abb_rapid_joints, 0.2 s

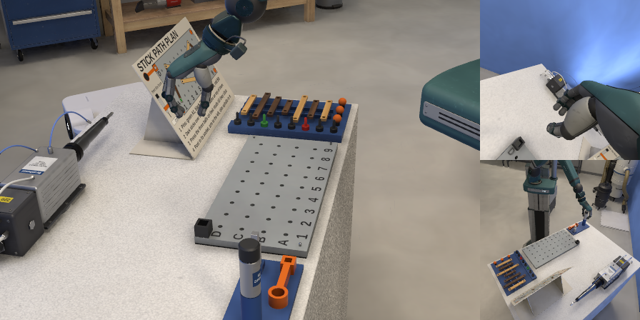R joints -52 37 99 8 0, 432 501 1236, 0 0 -100, 61 79 0, 26, tips 15 26 125, 24 67 125, 6 67 125. Torso joints 936. Base. Camera -611 1041 1774, 74 -46 -49, -55 -84 -4
MoveAbsJ [-52.0,36.7,98.5,7.6,-0.3], vmax, fine, tool0;
g_MoveTo 26.2;
Set_thumb [15.0,26.0,124.7];
Set_index [23.7,67.4,125.0];
Set_middle [6.0,67.0,125.0];
Set_torso [935.7];
Set_base [0.0,0.0,0.0];

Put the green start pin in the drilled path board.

MoveAbsJ [-51.9,36.6,98.6,7.5,-0.3], vmax, fine, tool0;
g_MoveTo 26.3;
Set_thumb [15.2,26.5,125.1];
Set_index [23.7,67.5,125.0];
Set_middle [6.0,67.1,125.0];
Set_base [11.8,-0.7,-7.1];
